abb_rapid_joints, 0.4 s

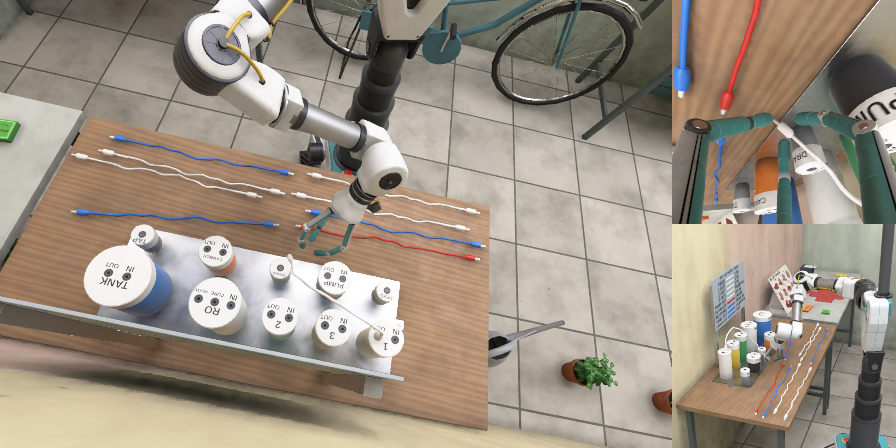R joints 91 41 -125 121 53 -90 111, 525 -275 58, 23 -49 -84, 88 -25 39, 30, tips 0 -22 200, 19 11 200, -18 11 199. Torso joints 368. Base. Camera 808 -358 909, -36 17 -92, 13 98 13
MoveAbsJ [91.0,40.8,-125.1,120.9,53.5,-89.9,111.0], vmax, fine, tool0;
g_MoveTo 30.1;
Set_thumb [0.0,-21.7,199.9];
Set_index [18.6,10.5,199.6];
Set_middle [-18.2,11.0,199.4];
Set_torso [367.5];
Set_base [0.0,0.0,0.0];

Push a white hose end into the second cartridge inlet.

MoveAbsJ [88.6,42.8,-124.2,119.3,50.7,-89.2,108.7], vmax, fine, tool0;
g_MoveTo 30.2;
Set_thumb [0.0,-20.8,199.2];
Set_index [17.9,10.2,199.2];
Set_middle [-18.8,10.4,199.3];
Set_base [0.0,-0.1,0.0];
